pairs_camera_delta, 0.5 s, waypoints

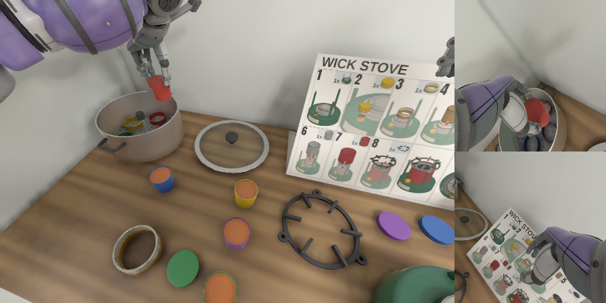R 355 -111 262, 0 68 74, -5 -74 68, 40, tips 15 19 125, 24 74 125, 7 74 125, -10 40 66. L -186 -196 480, 1 68 73, 79 44 -42, 51, tips 15 -14 124, 23 -80 125, 5 -80 125, -10 -43 56. Base. Head 3 47. Camera 1270, 0 -68 -73

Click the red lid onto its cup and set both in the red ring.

R: grip=-1 thumb thumb_x=+0 thumb_y=+0 thumb_z=+0 ring ring_x=+0 ring_y=+0 ring_z=+0 | L: position x=-57 y=-19 z=+38 rotation rx=+0.2 ry=-9.3 rz=-9.0 grip=-15 thumb thumb_x=+3 thumb_y=-37 thumb_z=-11 index index_x=-2 index_y=+19 index_z=-4 middle middle_x=+0 middle_y=+19 middle_z=-5 ring ring_x=+0 ring_y=+0 ring_z=+0 | base forward=+0 left=+0 turn_left=+0.0
